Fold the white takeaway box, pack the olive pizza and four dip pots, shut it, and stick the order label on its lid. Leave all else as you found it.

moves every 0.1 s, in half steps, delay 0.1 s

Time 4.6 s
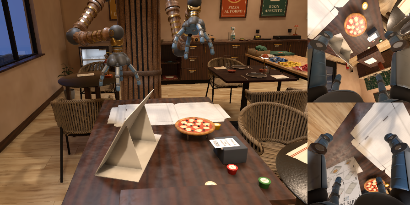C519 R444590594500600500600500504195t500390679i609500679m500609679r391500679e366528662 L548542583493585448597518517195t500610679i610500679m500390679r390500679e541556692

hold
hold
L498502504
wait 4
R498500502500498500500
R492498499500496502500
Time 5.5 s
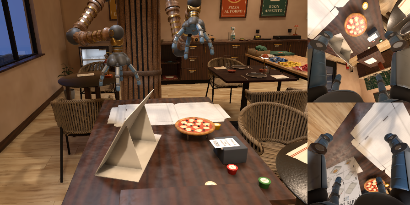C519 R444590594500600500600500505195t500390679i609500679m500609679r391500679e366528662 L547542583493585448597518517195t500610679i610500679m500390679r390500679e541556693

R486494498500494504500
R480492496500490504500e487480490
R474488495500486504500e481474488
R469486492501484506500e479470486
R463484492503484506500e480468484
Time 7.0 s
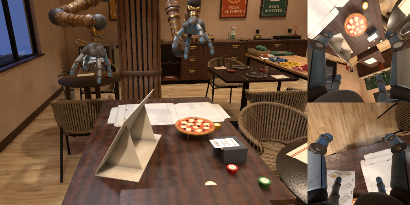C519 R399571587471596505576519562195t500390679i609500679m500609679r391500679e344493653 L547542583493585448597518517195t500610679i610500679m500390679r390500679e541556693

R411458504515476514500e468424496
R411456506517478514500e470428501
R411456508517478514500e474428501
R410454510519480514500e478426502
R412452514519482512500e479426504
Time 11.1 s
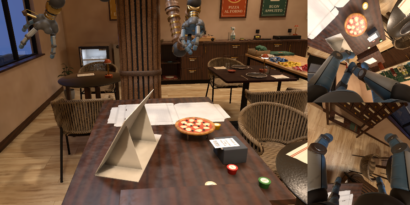C519 R333531601441576529539495592195t500390679i609500679m500609679r391500679e326438663 L547542584493585448597518517000t500474662i523498664m499465672r477499664e541556693

Lt500523515i509501479m501504467r491501482
Lt500508503m500496493r494500497
Lt500507502i504500497m500496496r495500496
Lr498500496
Rt500518507i491501504m500491504r509500504 Lt500503502m500501497
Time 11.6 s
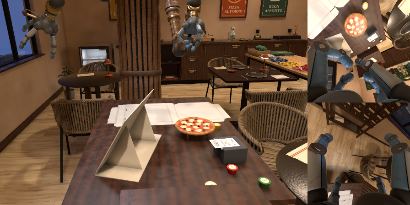C519 R333531601441576529539495592195t500390679i609500679m500609679r391500679e326438663 L547542584493585448597518517014t500499677i533500633m500465634r466500634e541556693

Rt500557513i473502510m500473510r527501510 Lm500501499
Rt500592504i446504512m499446512r554503512
Rt500611478i439504508m499439508r561503508
Rt500583469
hold
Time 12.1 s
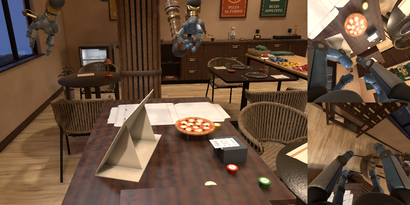C519 R333531601441576529539495592035t500501679i555504692m499555692r445503692e326438663 L547542584493585448597518517015t500500678i534500632m500466632r466500632e541556693

Rt500514489
Rt500499500i494500497m500494497r506500497
Rt500491507i489498484m500484483r516499483
Rt500486510i491496461m501491461r509498461
Rt500484511i500496449m501497449r503497449
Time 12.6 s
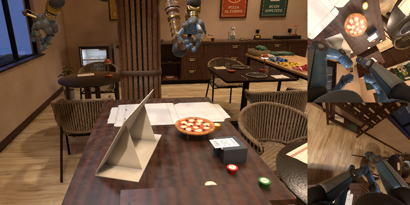C519 R333531601441576529539495592000t500522665i529504682m499529682r473503681e326438663 L547542584493585448597518517015t500500678i534500632m500466632r466500632e541556693

Ri504497460m501502455r491498463
Rt500484510i508499479m501496468
Rt500489505i505500494m500505492r494500497
Rt500492505i504500497m500503498r496500496
Rt500494504r498500496
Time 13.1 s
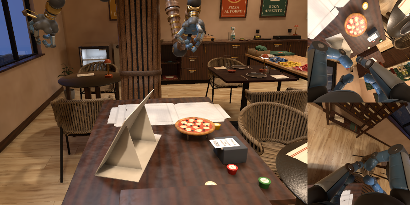C519 R333531601441576529539495592010t500504676i533500633m500533633r468500637e326438663 L547542584493585448597518517015t500500678i534500632m500466632r466500632e541556693

B496505503
B489514509
B480525516
B472535522
B467542526
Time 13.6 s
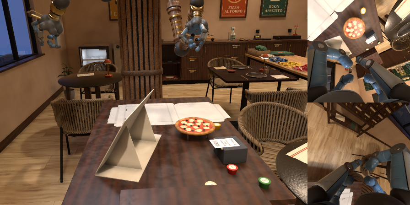C519 R345532602441576527536494593014t500500679i534500632m500534632r466500633e340437666 L560542592496586448596517521015t500500678i534500632m500466632r466500632e553556705

B464545529
B462546530
B463545529
B466542527
B471535524
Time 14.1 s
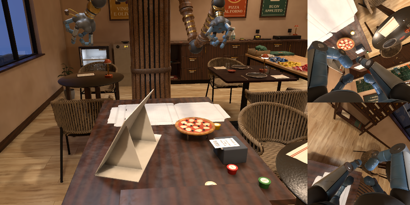C519 R391531613438576520524495597014t500500679i534500632m500534632r466500633e374438674 L606542629501585448593518532015t500500678i534500632m500466632r466500632e582556736

B479527518
B487517511
R492508497
hold
hold
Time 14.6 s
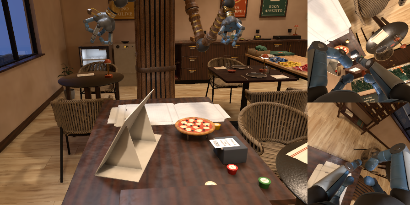C519 R405531617437575517521495598014t500500679i534500632m500534632r466500633e386438677 L619542641503585448592518535015t500500678i534500632m500466632r466500632e591556747

hold
hold
L505500507
hold
hold
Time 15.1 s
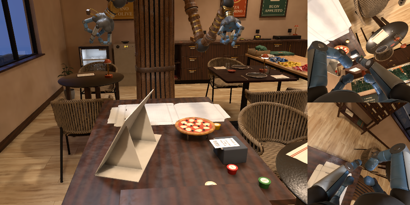C519 R404531617437576517521495598014t500500679i534500632m500534632r466500633e385438677 L618542641503585448592518535015t500500678i534500632m500466632r466500632e591556747

hold
hold
R502500504 L502502504
R502508504e502512498 L502510504e500508498
R502524502e502526498 L502524502e500524498
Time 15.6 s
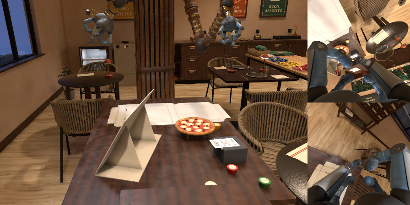C519 R404532617437576517521495598014t500500679i534500632m500534632r466500633e385439677 L618543641503585448592518535015t500500678i534500632m500466632r466500632e591557747

R500540502e502540498 L500540502e500538500
R500550502e502548496 L500550502e500544504
R500552502e502550496 L500552502e497544506
R502544502e502544498 L502544502e498540502
R502538504e502540498 L502538502e500538498
